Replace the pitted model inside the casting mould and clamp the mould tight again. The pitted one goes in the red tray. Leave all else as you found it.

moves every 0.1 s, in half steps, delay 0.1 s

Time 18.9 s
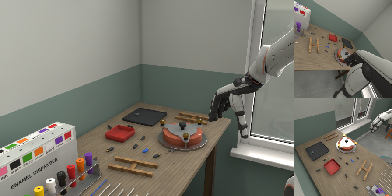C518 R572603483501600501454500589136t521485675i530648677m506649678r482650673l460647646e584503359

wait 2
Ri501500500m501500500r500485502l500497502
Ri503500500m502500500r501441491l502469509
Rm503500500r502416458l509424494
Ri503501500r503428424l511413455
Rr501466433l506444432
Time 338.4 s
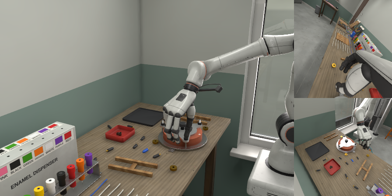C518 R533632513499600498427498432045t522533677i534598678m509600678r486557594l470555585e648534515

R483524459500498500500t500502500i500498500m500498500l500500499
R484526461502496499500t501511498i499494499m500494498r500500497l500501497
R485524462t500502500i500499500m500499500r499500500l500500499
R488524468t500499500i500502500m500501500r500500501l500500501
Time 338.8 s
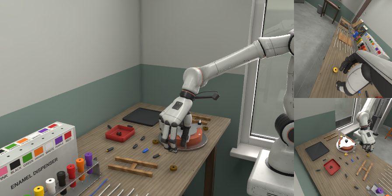C518 R529637504500600500428500431034t522539676i533594677m509595677r486557592l470556583e643534515

R491522473499498503500t499495501
R492522479
R494520482500498500500
R497516488
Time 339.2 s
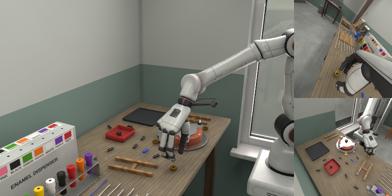C518 R527642499500600500429500430042t521535677i534598678m509598678r486557594l470555585e640535515

R499514494
R500510496
R501506497
R500502500
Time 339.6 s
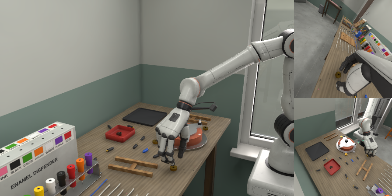C518 R526645498500600500429500429042t521535677i534598678m509598678r486557594l470555585e638535515

hold
hold
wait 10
R497510490
R493520481
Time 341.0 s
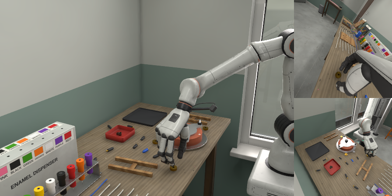C518 R526645498500600500429500429042t521535677i534598678m509598678r486557594l470555585e637535515

R495530484
R500532496
R503520501
hold
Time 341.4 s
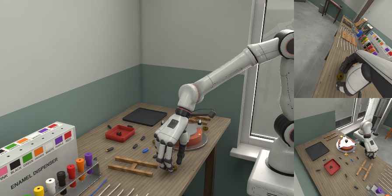C518 R525652495500600500429500429042t521535677i534598678m509598678r486557594l470555585e633536515

R503498501
hold
Rt500504500i500498500m500498500
Rt500506500i500496500m500496500
hold
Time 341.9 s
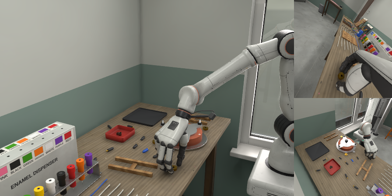C518 R525652495500600500429500429040t521536677i534597678m509597678r486557594l470555585e634536515

Rt500505500i500496500m500496500
Rt500504500i500496500m500496500
Rt500504500i500496500m500496500
Rt500504500i500496500m500496500
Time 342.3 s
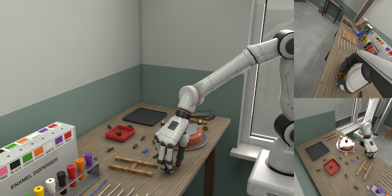C518 R525652495500600500429500429029t522542677i534593678m509593678r486557594l470555585e634536515

Rt500504500i500496500m500496500
Rt500504500i500496500m500501500
Rt500499500i500496500m500501500
Rt500503499i500499500m500498500
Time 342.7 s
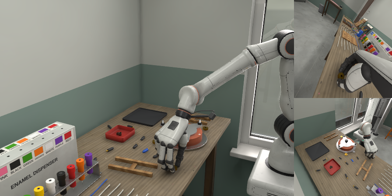C518 R525652495500600500429500429023t522545677i534588678m509590678r486557594l470555585e634536515

Rt501510497i499496498m500494498r500500497l501501497
Rt501512496m500494498r500500496l501501496
Rt501510498i499497499r500500496
Rt501511497i499496499r500500496l501501496
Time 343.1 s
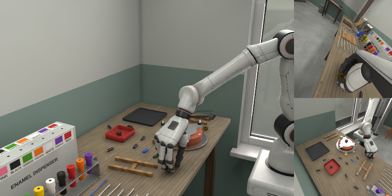C518 R525652495500600500429500429021t522547676i533588677m509589678r486557591l470556582e634536515

Rt501512497i499494499m499494498r500500496
Rr500500496l501501497
Rt501513496i499494498r500501496l500501497
Rm500493497r499501496l500500497
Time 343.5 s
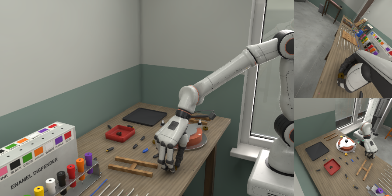C518 R525652495500600500429500429020t522547676i533587678m508589678r486557586l470557578e634536515

Ri499494498r499501496l500501497
Rr499501496l500501497
Rt500513496l500501497
Rt500514496i499493498r500502498l500501498
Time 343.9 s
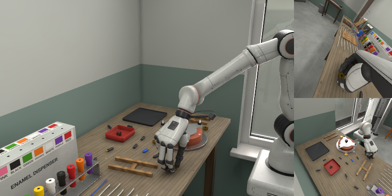C518 R525652495500600500429500429020t522547676i533587678m509589677r486558582l469559574e634536515

R501496502r500502498
R503482505500498500500t501515496m500492497
R505466513500496500500i499493498r499502499
R510456533500492500500t501516495i499492498
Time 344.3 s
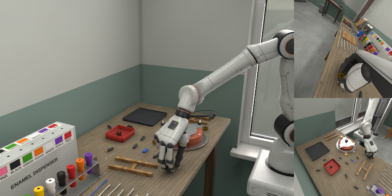C518 R525651495500600500430500429020t521547676i533587678m509589677r486560580l469560572e634536515

R516452551500486500500
R522450568500480500500t502517495m500491497
R526452580500478500500
R527454586499476498500
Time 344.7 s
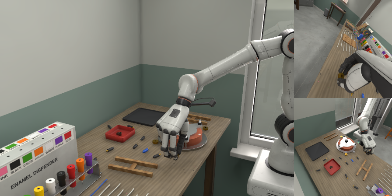C518 R529640507499600500439499421019t521547676i534587678m509589678r485561580l469560572e639535517

R528458588501474497500
R527464586501476497500
R527470582501478497500
R523478570501480497500
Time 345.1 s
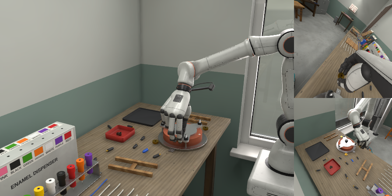C518 R535631525498600499454499411019t522547676i534587678m509589678r485561580l469560572e636535520

R518486559502484496500
R514496540502488496500
R510502524501492497500
R504504511
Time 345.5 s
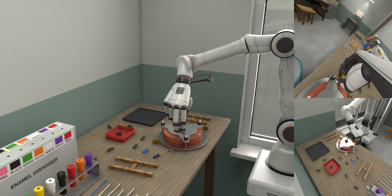C518 R538629535499600500463499407019t522547676i534587678m509589678r485561580l469560572e634536523

hold
hold
R503498501
hold
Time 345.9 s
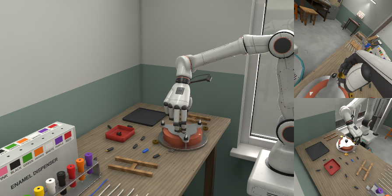C518 R538630537500600500464500407019t522547676i534587678m509589678r485561580l469560572e633536524

hold
hold
R514498492
R527500487
R527502487
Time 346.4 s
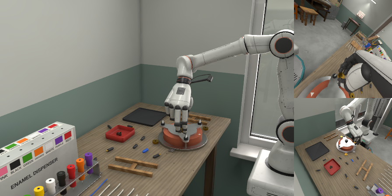C518 R540630536500600500464500407019t522547676i534587678m509589678r485561580l469560572e634536523

R517504493
R506504499
R502504499
R502504499
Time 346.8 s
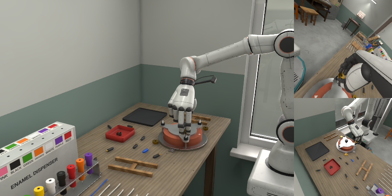C518 R543631534500600500464500407019t522547676i534587678m509589678r485561580l469560572e637535521

R503504501
R501504502
hold
R503502501
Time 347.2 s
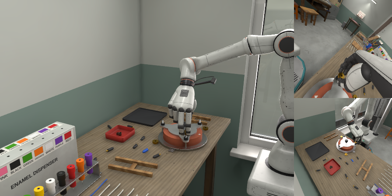C518 R543632534500600500464500407019t522548676i534587678m509589678r485561580l469560572e636536522

R503502501
hold
Rt503516495i498491497
hold
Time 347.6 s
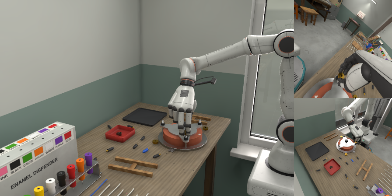C518 R543632534500600500464500407019t522548676i534587678m509589678r485561580l469560572e636536522

hold
R501498502
hold
R500498500
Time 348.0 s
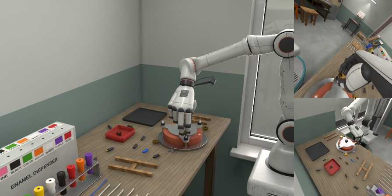C518 R543632534500600500464500407019t523547676i534587678m509589678r485561580l469560572e636536522

R502498499
R503498498
R504498500
R505498501
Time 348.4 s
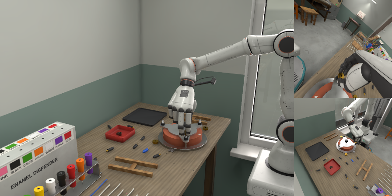C518 R543632534500600500464500407019t523547676i534587678m509589678r485561580l469560572e636536522

R504498502
R502498503
R500498504
R499498503t501516495m499491496
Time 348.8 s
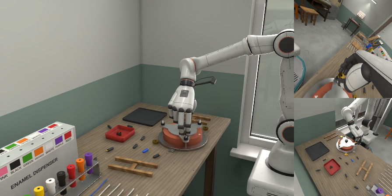C518 R543632534500600500464500407019t523547676i534587678m509589678r485561580l469560572e636536522

R500498500
hold
R503498498
R505498497
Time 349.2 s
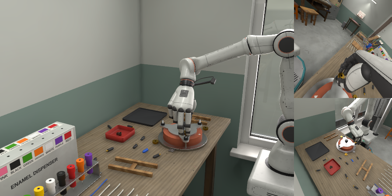C518 R543632534500600500464500407019t522547676i534587678m508588677r485561580l469560572e636536522

R506498499
R505498501
R503498505
R501498506
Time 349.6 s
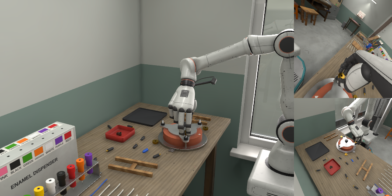C518 R543632534500600500464500407019t522547676i534587678m508588677r485561580l469560572e637535521

R500500504
R500500500
hold
hold
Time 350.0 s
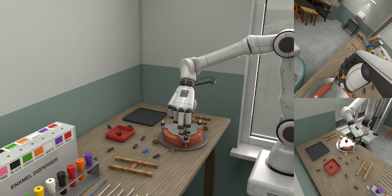C518 R543632534500600500464500407019t522547676i534587678m508588677r485561580l469560572e636536522

R503500501
hold
R503502501
R503506501t500516495
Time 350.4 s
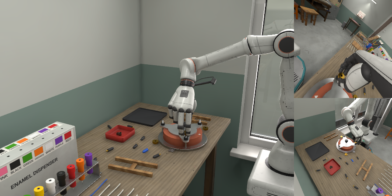C518 R543633534500600500464500407019t522547676i534587678m508588677r485561580l469560572e636536522

R501508502
R501508502
R503506501500520500500
R503502501502558499500
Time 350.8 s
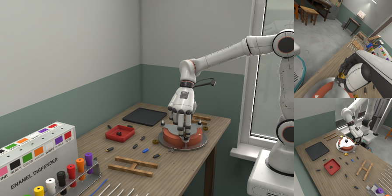C518 R543634534500600500463500407019t521547676i534587678m508588677r485561580l469560572e636536522

R503498501502582499500
R503498501501584502500
R504498502502580503500
R502498503502568503500
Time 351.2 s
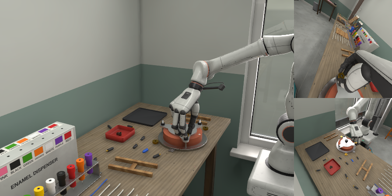C518 R543635534501600499415501447019t520548676i534587678m508588677r485561580l469560572e654534513

R502500503504560502500t503515496
R502500503503554501500
R502498503503536501500
hold
